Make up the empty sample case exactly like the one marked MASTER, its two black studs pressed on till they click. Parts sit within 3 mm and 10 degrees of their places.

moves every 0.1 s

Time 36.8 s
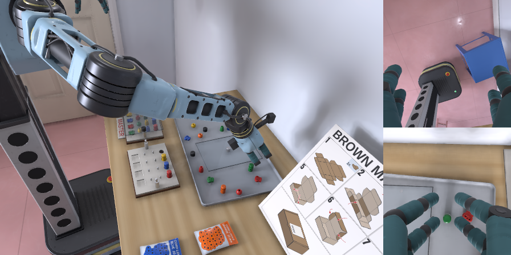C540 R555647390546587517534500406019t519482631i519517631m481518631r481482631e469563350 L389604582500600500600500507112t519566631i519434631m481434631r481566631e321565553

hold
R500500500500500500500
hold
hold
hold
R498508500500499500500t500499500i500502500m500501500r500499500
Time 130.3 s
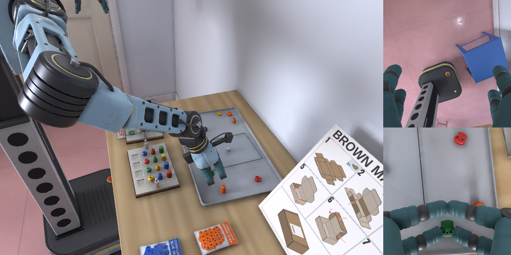C540 R525655380543590509523499403000t519494609i519507609m481513610r481487610e454558339 L389604582500600500600500507112t519566631i519434631m481434631r481566631e321565553

R492485501500476500500
R490487501500476500500t500500499i500499499
R488488501500476499500e485494492
R486491500501476500500e485495494
R484492500501475500500
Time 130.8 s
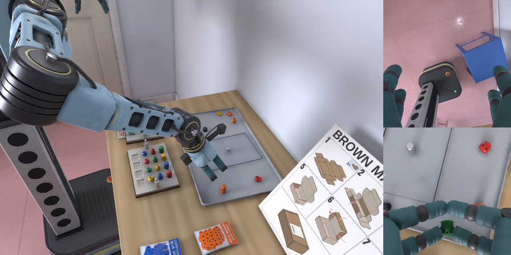C540 R521650380538590522552499414000t519493608i519507608m481513610r481487610e448555336 L389604582500600500600500507112t519566631i519434631m481434631r481566631e321565553

R483493500501475500500t500502500i500498499
R483494500500475500500
R483495500500476500500
R482496500500476500500
R482497500500476500500t500501499
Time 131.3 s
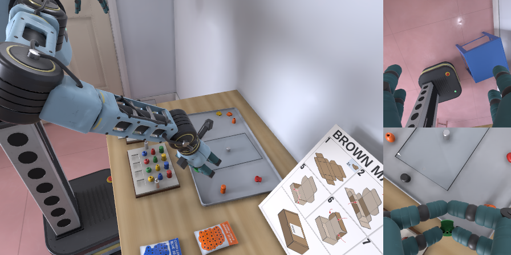C540 R513648381527590535580499440000t519494609i519507609m481513610r481487610e443553334 L389604582500600500600500507112t519566631i519434631m481434631r481566631e321565553

R482497500500475500500
R482498500500475500500
R481498499501475500500
R481499499501475500500i500499499
R481499499500476501500
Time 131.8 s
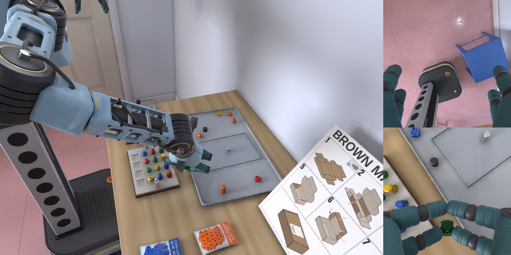C540 R505647381513590542596499472000t519494609i519507609m481513610r481487610e441553333 L389604582500600500600500507112t519566631i519434631m481434631r481566631e321565553

R481499499500476501500
R482499499500476500500
R482499498500476500500e498503499
R482499498500476500500e498504499
R481500498500476501500
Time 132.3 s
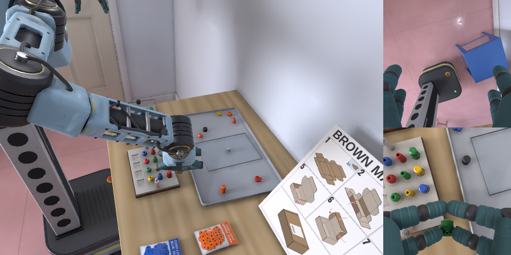C540 R497647380498590544600499506000t519494609i519507609m481513610r481487610e440554333 L389604582500600500600500507112t519566631i519434631m481434631r481566631e321565553

R481500498500476501500
R481500498500476500500i500498499
R482500498500476500500
R482500498500476500500
R482500498500475501500
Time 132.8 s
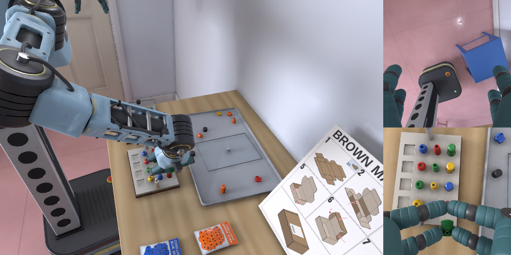C540 R489647379483590541591499540000t519494609i519507609m481513610r481487610e440554333 L389604582500600500600500507112t519566631i519434631m481434631r481566631e321565553

R481500497500475501500
R481500497500476501500
R482500497500476500500
R482500497500476500500
R482501497500476500500
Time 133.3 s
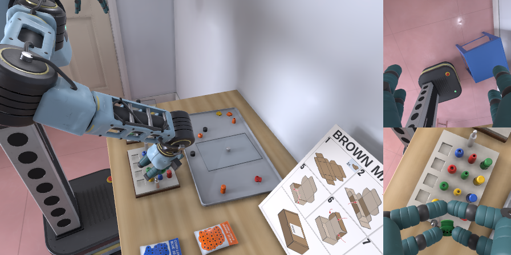C540 R482647378471590533574499567000t519494609i519507609m481513610r481487610e441554334 L389604582500600500600500507112t519566631i519434631m481434631r481566631e321565553

R482501497500476500500i500499499
R482501497500476500500
R483502496499476500500
R483502496499476501500i500498499
R483503496500476501500
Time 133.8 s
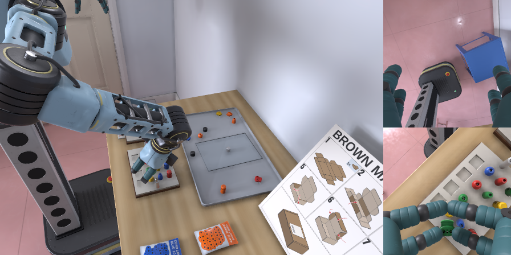C540 R474648376461590519543500590000t519494609i519507608m481513610r481487610e442553334 L389604582500600500600500507112t519566631i519434631m481434631r481566631e321565553

R483503497500476500500
R483504497500476500500
R484505497500476500500
R485507496500476500500e504505501
R486508496500476500500
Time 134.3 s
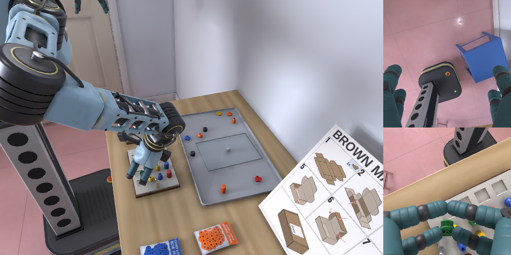C540 R467650375456590505510499600000t519494609i519507608m481513610r481487610e444554334 L389604582500600500600500507112t519566631i519434631m481434631r481566631e321565553

R488510497500476500500
R491512497500476500500
R494514498500477500500
R497516498499478500500i500499499
R499514498499483500500
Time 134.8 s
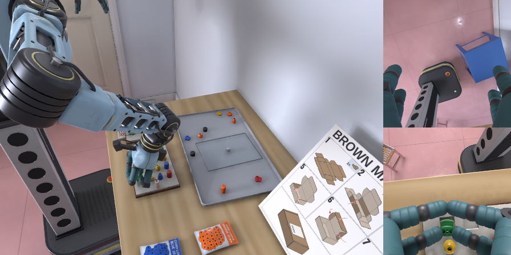C540 R464656373457590490476499597000t519494609i519507609m481513610r481487610e448556336 L389604582500600500600500507112t519566631i519434631m481434631r481566631e321565553

R500509499500490500500
Ri500498499
hold
hold
R500501500499499500500
R501503500
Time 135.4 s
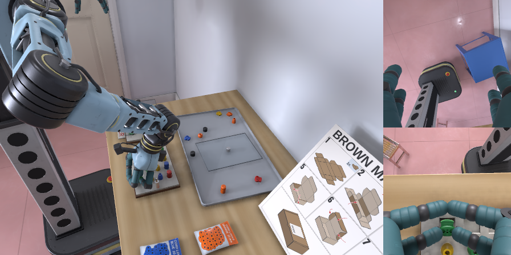C540 R464658373458590487470500595000t519494609i519507608m481513610r481487610e450558337 L389604582500600500600500507112t519566631i519434631m481434631r481566631e321565553

R501505500
R501506500
R500507500
R499507500
R499505500
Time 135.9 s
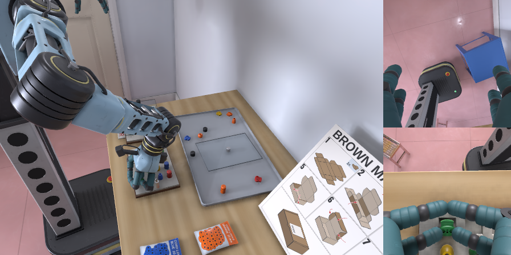C540 R465660373457589486470500595000t519494609i519507608m481513610r481487610e452559338 L389604582500600500600500507112t519566631i519434631m481434631r481566631e321565553

hold
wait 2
Ri500499499
Rt500498500i500501500m500498498r500502498
Rt500493500i500506500m500501499r500499499
Rt500491500i500508500m500503499r500497499
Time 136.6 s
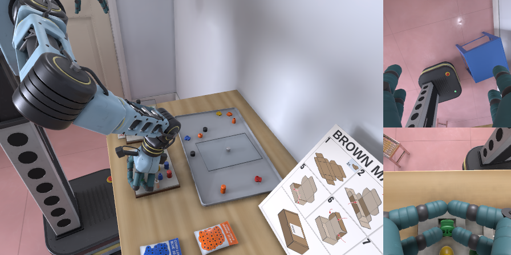C540 R465661373458590486470500595000t519493609i519508609m481513610r481487610e453559338 L389604582500600500600500507112t519566631i519434631m481434631r481566631e321565553

hold
hold
R500499499t500498500i500502500
R500493499
R500486499500499499500
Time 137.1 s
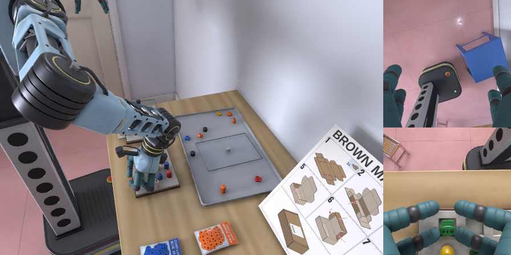C540 R465661373458590486470500595015t519484609i519515609m481516609r481484609e452559338 L389604582500600500600500507112t519566631i519434631m481434631r481566631e321565553

R499479499500493499500
R500474499500487499500
R502473501500482499500
R505475505500479500500
R508479509500477500500
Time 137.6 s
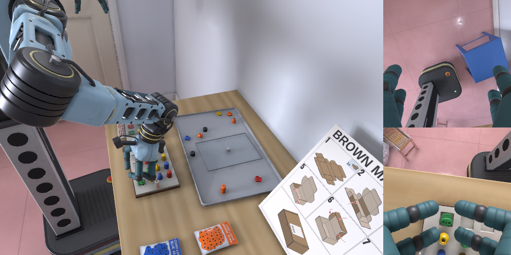C540 R465651373462590481456500590016t519484609i519516609m481516609r481484609e448556336 L389604582500600500600500507112t519566631i519434631m481434631r481566631e321565553

R511482513501476500500
R513486516501476499500
R515489517501476499500
R516492518500476499500
R516494519501476499500
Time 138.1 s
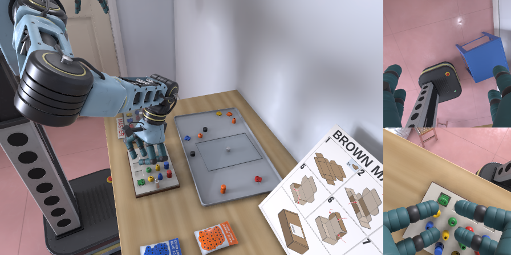C540 R471644380472591469426500567016t519484609i519516609m481516609r481484609e453558338 L389604582500600500600500507112t519566631i519434631m481434631r481566631e321565553

R516496520501476499500
R517497521501476500500
R517498521501476500500
R517499521501477499500
R517499520501477499500e519506515
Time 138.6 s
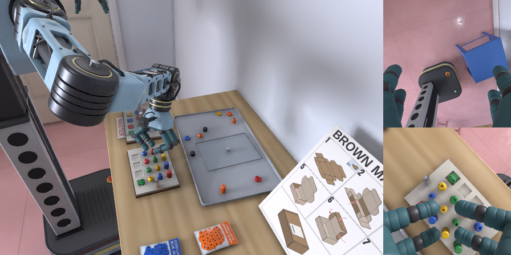C540 R479643388484591462407500538016t519484609i519516609m481516609r481484609e462562344 L389604582500600500600500507112t519566631i519434631m481434631r481566631e321565553

R517500521501476499500
R517500521501476499500
R517500521502476499500
R517500521502476500500
R517500521502477500500
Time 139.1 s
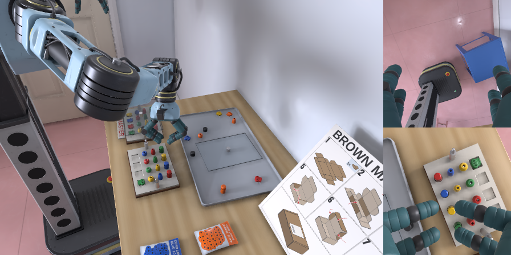C540 R487643397498592461400500504016t519484609i519516609m481516609r481484609e469565350 L389604582500600500600500507112t519566631i519434631m481434631r481566631e321565553

R517500521501477500500
R517500521501476499500
R517500521501476499500
R517500522502476500500
R517501522502476500500
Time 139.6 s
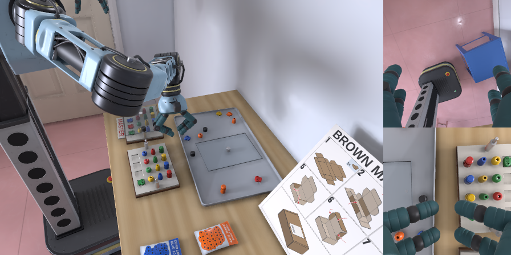C540 R494644405510592463404500473016t519484609i519516609m481516609r481484609e474567356 L389604582500600500600500507112t519566631i519434631m481434631r481566631e321565553

R517503522502476500500
R517504522502477500500e510500513
R516506522501477500500
R516507521501476500500
R515510520501476500500
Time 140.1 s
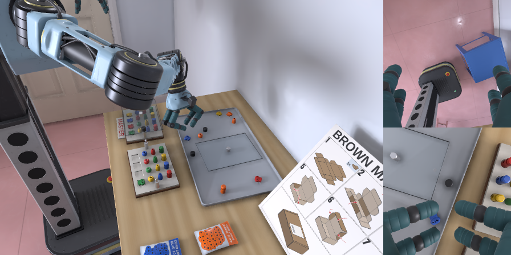C540 R502646416521593471420499439016t519484609i519516609m481516609r481484609e478568361 L389604582500600500600500507112t519566631i519434631m481434631r481566631e321565553

R513515517502476500500
R510519514502477500500
R507522509502478500500
R503523505501480500500
R501517501501487500500
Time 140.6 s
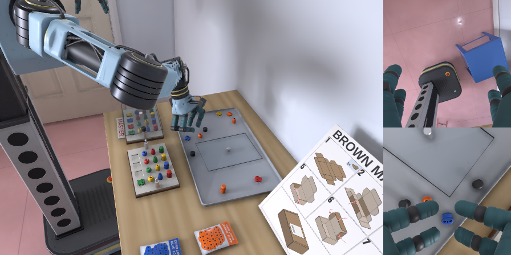C540 R507653422528594480442500418016t519484609i519516609m481516609r481484609e479570364 L389604582500600500600500507112t519566631i519434631m481434631r481566631e321565553

R499509500501493500500
R499503499
hold
hold
hold
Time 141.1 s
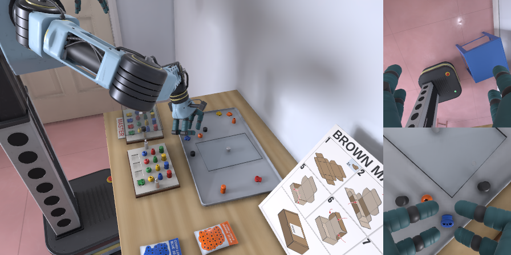C540 R507656422530594483450500414016t519484609i519516609m481516609r481484609e479571364 L389604582500600500600500507112t519566631i519434631m481434631r481566631e321565553

R500508499500500500500
R500517499
R500521499
R499519499
R499512499
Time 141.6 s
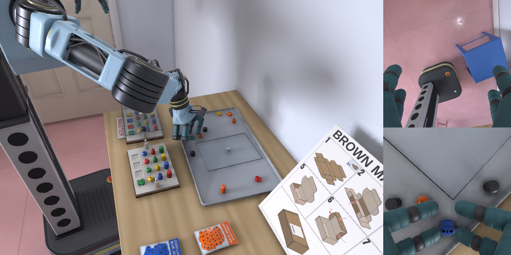C540 R507663422529594483450500414016t519484609i519516609m481516609r481484609e480573366 L389604582500600500600500507112t519566631i519434631m481434631r481566631e321565553

R499506499
hold
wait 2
Rt500505500i500495500m500495500r500505500
hold
Rm500495500r500505500
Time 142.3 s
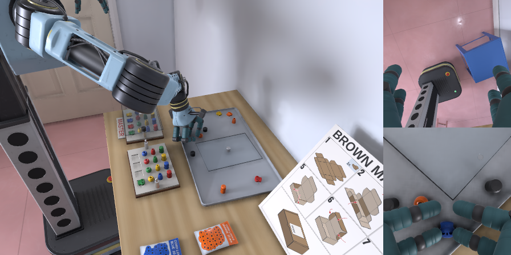C540 R507664422530594483450500414009t519487609i519513609m481513609r481487609e480574366 L389604582500600500600500507112t519566631i519434631m481434631r481566631e321565553

Rt500505500i500495500m500499500r500501500
Rt500505500i500495500m500500499r500500499
Rt500505500m500500499r500500499
Rt500505500i500495500
Rt500500499i500499499m500497499r500503499
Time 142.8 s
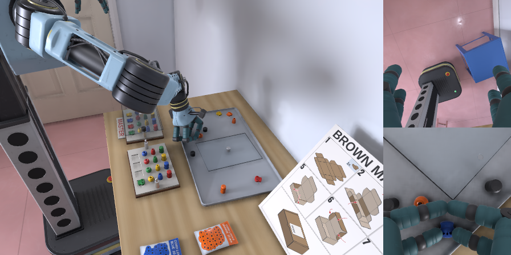C540 R507664422530594483450500414000t519494609i519507609m481513609r481487609e480574366 L389604582500600500600500507112t519566631i519434631m481434631r481566631e321565553

Rr500503498
R499498500
Rt500501499i500498498m500496498r500505498
R500497499t500502498i500496497m500493496r500507496
R500496499t500503498i500496497m500493495
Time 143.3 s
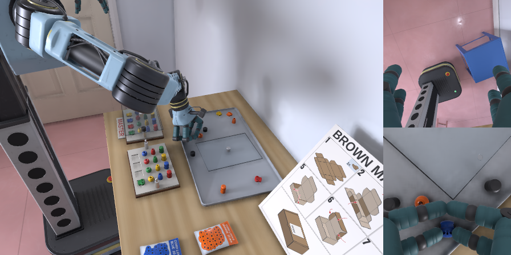C540 R507663422530594483450500414000t519493607i519506608m481513610r481487609e480573366 L389604582500600500600500507112t519566631i519434631m481434631r481566631e321565553

R500494499t500501499i500498498m500494496r500506496
R499490499500502500500t500500501i500501500m500497498r500503498
R499485498500508500500
R497481497500514500500
R494480494500519500500t500501499i500498499m500495497r500504497
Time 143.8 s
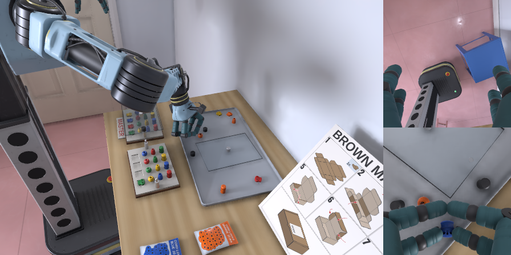C540 R507658422528594480441500419000t519493608i519507608m481513610r481487609e479572365 L389604582500600500600500507112t519566631i519434631m481434631r481566631e321565553

R491482492500522500500t500503498i500495497m500492495r500507495
R488484489500523500500t500503497i500494496m500491494r500509494
R484488487500524501500t500502498i500496497m500493495r500507495
R482490485499524501500t500499500i500501500m500497498r500503498
R481493485499524500500t500499501
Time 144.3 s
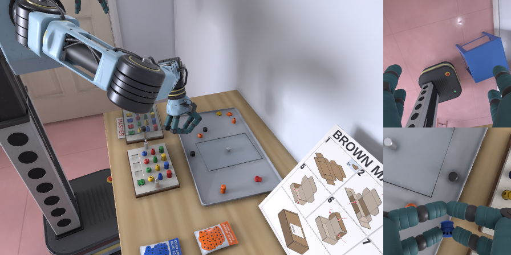C540 R501652417519594472418500443000t519493608i519507607m481513610r481487609e478571363 L389604582500600500600500507112t519566631i519434631m481434631r481566631e321565553

R481495485499524500500
R481496484500524500500
R480497484500524501500t500502498i500497498m500494496r500506496
R480498484500524501500t500504497i500494496m500491494r500509494e495496492
R480498485500524501500
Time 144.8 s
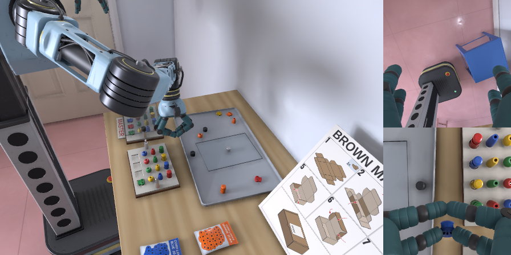C540 R492650411509594467403500475000t519494607i519506607m481513610r481487609e476570359 L389604582500600500600500507112t519566631i519434631m481434631r481566631e321565553

R480498486500524500500t500500501i500499500m500495497r500504497
R480499485499524500500t500499501i500501501m500497498r500503498
R479500485499524500500t500499501
R480500485500524501500
R479500486500524501500t500501499i500498499m500495497r500504497
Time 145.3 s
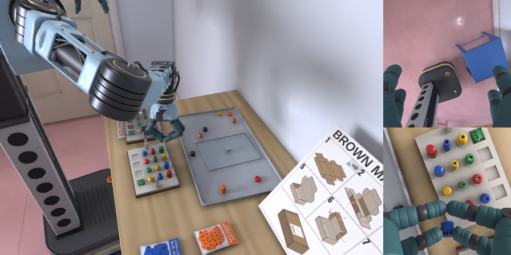C540 R484650405497594466400500510000t519492608i519507608m481513610r481487609e473569355 L389604582500600500600500507112t519566631i519434631m481434631r481566631e321565553

R480499486500524501500t500503498i500496497m500492495r500507495
R480499486500524500500t500504497i500494496m500491494r500509494
R480500486500524500500t500502498i500497497m500493495r500507495
R480501486500524500500t500499500i500501500m500497498r500503498
R480501487500524501500t500499501i500501501
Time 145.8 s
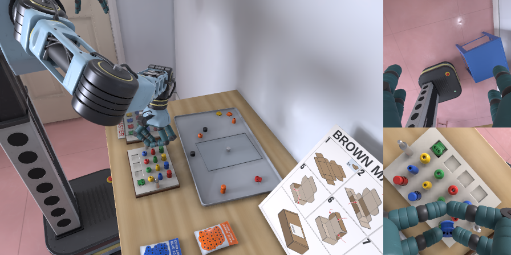C540 R475650399486594469410500543000t519493608i519506607m481513610r481487609e467567349 L389604582500600500600500507112t519566631i519434631m481434631r481566631e321565553

R480501487500524501500
R480501487500524501500
R480501487500524500500t500502498i500497498m500494496r500506496
R480502487500524500500t500504497i500494496m500491494r500509494
R481503487500524500500
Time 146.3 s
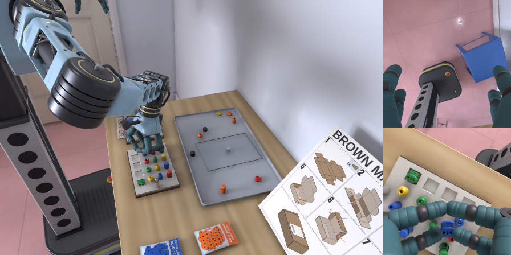C540 R468651395477594476428500569000t519493607i519506607m481513610r481487609e461563343 L389604582500600500600500507112t519566631i519434631m481434631r481566631e321565553

R481504488500524501500t500501500i500499499m500495497r500504497
R482506488500524501500t500499501i500501501m500497498r500503499
R483509490500524500500
R486513492500523500500r500503498
R490516495500521500500t500501499i500499499m500495497r500504497
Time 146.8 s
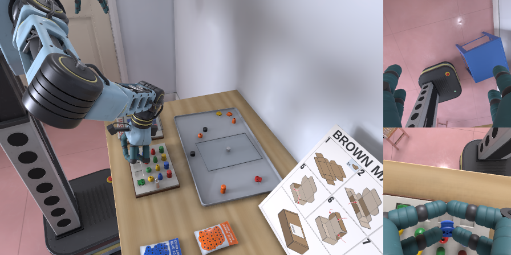C540 R460655390469594486459500591000t519492608i519507608m481513610r481487610e455560339 L389604582500600500600500507112t519566631i519434631m481434631r481566631e321565553

R495515497500517500500t500503498i500496497m500492495r500507495
R498510499t500504497i500494495m500491494r500509494
Rt500502498i500496497m500493495r500507495
Rt500499500i500501500m500497498r500503498
Rt500499501
R499500499
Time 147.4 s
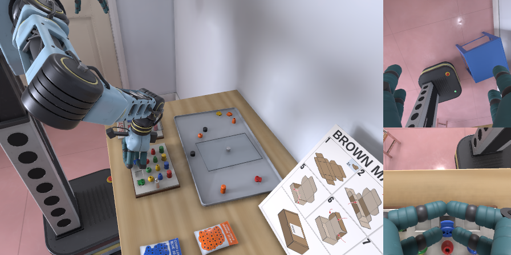C540 R459658390468594490470500595000t519492608i519507607m481513610r481487609e455560339 L389604582500600500600500507112t519566631i519434631m481434631r481566631e321565553

hold
R499502499t500502498i500497498m500494496r500506496
R499504499500501500500t500504497i500494496m500491494r500509494
R499505499
R499506500t500501500i500499500m500495497r500504497
R499507500t500499501i500501501m500497498r500503498
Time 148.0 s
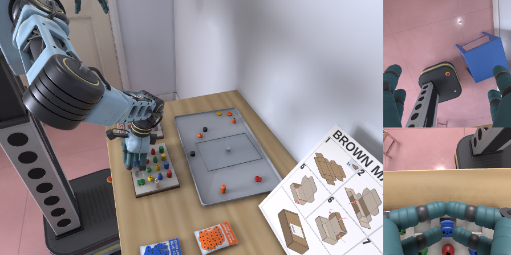C540 R459660390467594490471500596000t519493607i519506607m481513610r481487609e455561340 L389604582500600500600500507112t519566631i519434631m481434631r481566631e321565553

R499507500i500502501
Ri500501500
Rt500501499i500498499m500496497r500504497
Rt500503498i500495497m500493495r500507495
Rt500504497i500494496m500491494r500509494
Rt500502499i500497498m500493496r500507496
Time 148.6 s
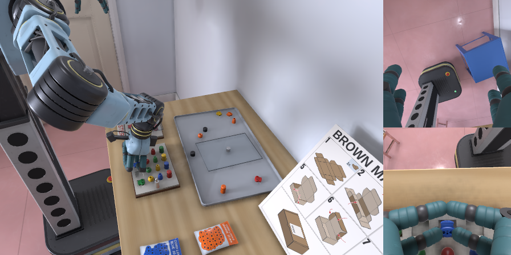C540 R459661390467594490471500596000t519493608i519506608m481513610r481487609e456561340 L389604582500600500600500507112t519566631i519434631m481434631r481566631e321565553

Rt500499501i500501501m500497498r500503498
Ri500502501
Rt500496501i500505501m500500499r500500499
Rt500493500i500508501m500502499r500498499
Rt500492501i500508501m500503500r500497500
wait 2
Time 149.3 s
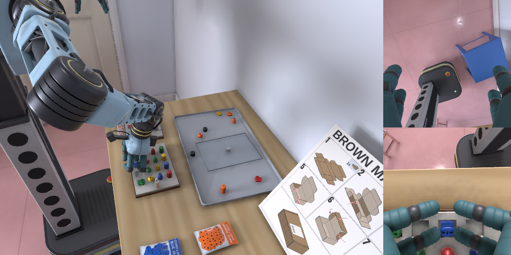C540 R459661390467594490471500596014t519485609i519515609m481515609r481485609e456561340 L389604582500600500600500507112t519566631i519434631m481434631r481566631e321565553

R500497499t500499500
R500490499
R501479500500496500500
R502467501500490500500
R508462506500484500500
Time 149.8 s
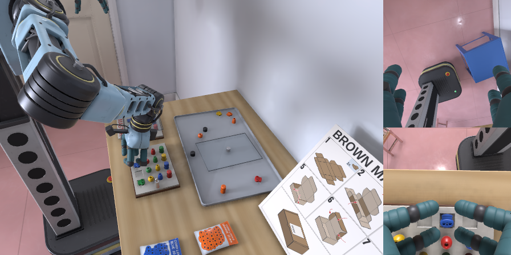C540 R459654390468594488465500593016t519484609i519516609m481516609r481484609e454559339 L389604582500600500600500507112t519566631i519434631m481434631r481566631e321565553

R516465513500479500500
R525472521500476501500
R532481527500475501500
R536488531500475501500e537518527
R537494533500475500500e538517531
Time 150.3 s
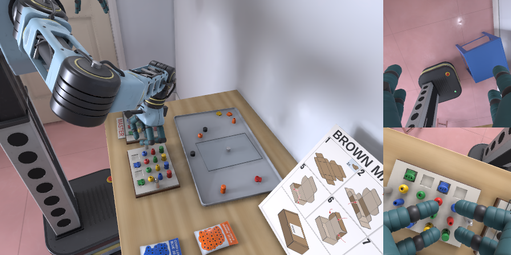C540 R471644400473594478435499576016t519484609i519516609m481516609r481484609e461563344 L389604582500600500600500507112t519566631i519434631m481434631r481566631e321565553

R538497533500475499500e537514534
R538498533500475499500
R538499533500476499500
R537499533500476499500
R537500533500475499500
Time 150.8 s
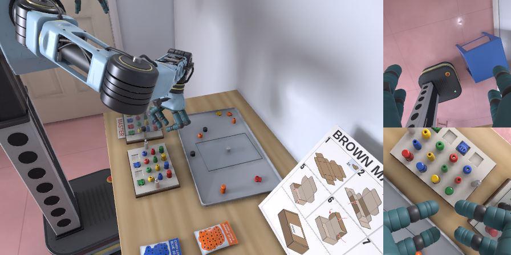C540 R488644414482594470413499549016t519484609i519516609m481516609r481484609e476568359 L389604582500600500600500507112t519566631i519434631m481434631r481566631e321565553

R537500533500475499500
R538499533500475499500
R538499534501475499500
R538499534501475499500
R539500534501475499500
